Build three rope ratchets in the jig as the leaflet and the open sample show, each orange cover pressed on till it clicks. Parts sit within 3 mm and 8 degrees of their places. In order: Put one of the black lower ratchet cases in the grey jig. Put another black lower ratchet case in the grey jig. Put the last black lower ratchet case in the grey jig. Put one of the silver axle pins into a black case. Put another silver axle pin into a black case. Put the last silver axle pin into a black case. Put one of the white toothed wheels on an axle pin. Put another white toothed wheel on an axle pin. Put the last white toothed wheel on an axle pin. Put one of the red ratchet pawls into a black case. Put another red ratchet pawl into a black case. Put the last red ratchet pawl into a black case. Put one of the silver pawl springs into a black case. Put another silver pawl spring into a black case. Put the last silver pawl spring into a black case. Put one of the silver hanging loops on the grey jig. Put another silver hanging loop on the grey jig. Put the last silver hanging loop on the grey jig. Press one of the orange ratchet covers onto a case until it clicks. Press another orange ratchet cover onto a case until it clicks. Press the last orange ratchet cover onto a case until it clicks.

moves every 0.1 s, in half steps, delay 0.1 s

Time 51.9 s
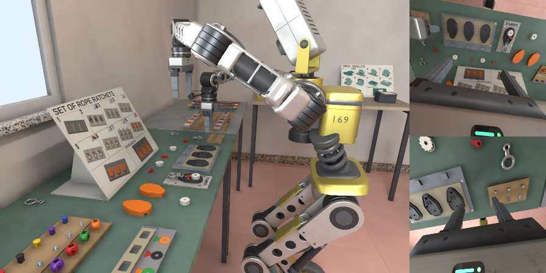C519 R505590544500600499522501598062e555529596 L480544494500600500470500405110e503502427

R519514602
R517524592
R514530570e542510519
R506534538
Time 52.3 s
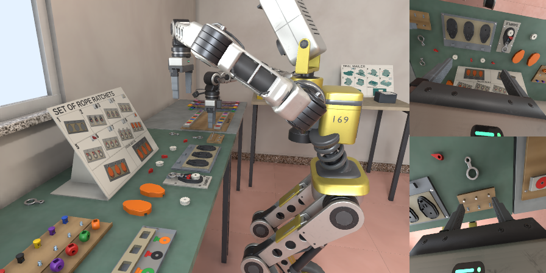C519 R509593566500600499522501598062e569533605 L480544494500600500470500405110e503502427

R502526513
hold
hold
hold
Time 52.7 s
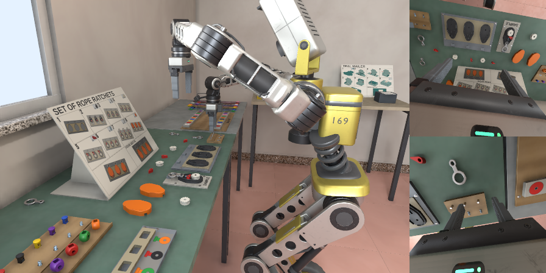C519 R510598571500600500522500598062e572535607 L480544494500600500470500405110e503502427

hold
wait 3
R500500500500500500460
R500500500500500500460
R500500500500500500460
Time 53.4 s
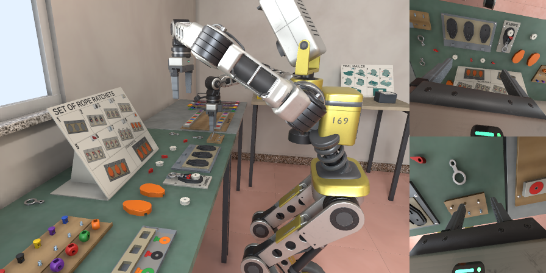C519 R510598571500600500522500598042e572535607 L480544494500600500470500405110e503502427

R500500500500502500489
hold
R500500500500500500500
R500506500
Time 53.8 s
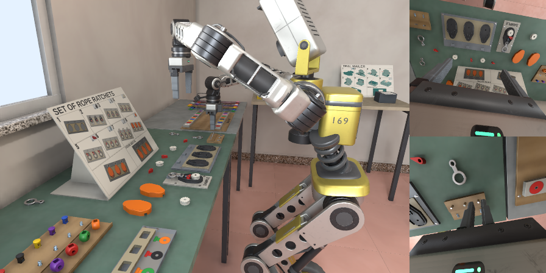C519 R510598571500600500523500597015e572535607 L480544494500600500470500405110e503502427

R500516500
R502522501
R500520500
R500516500
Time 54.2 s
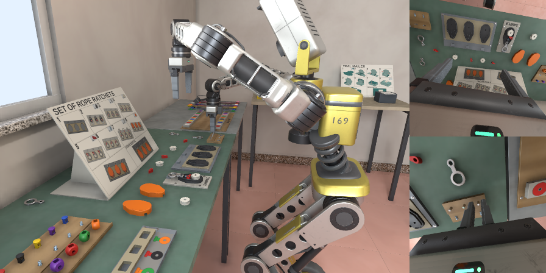C519 R510601571500600500522500597015e572536607 L480544494500600500470500405110e503502427

R500512500
R500508500
hold
hold
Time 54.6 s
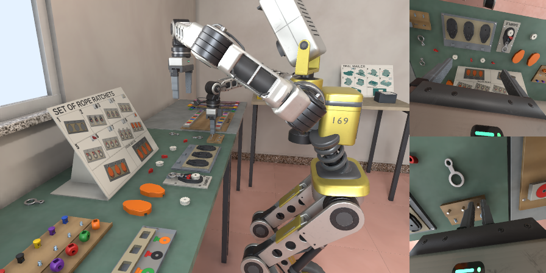C519 R510603571500600500522500597015e572537607 L480544494500600500470500405110e503502427

hold
R500500500500500500485
hold
hold
hold
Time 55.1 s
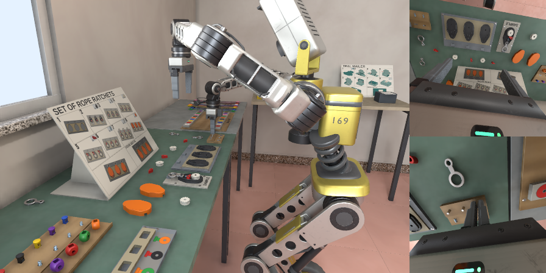C519 R510603571500600500522500597005e572537607 L480544494500600500470500405110e503502427

R500492500
R500478500
R499462493
R497448480
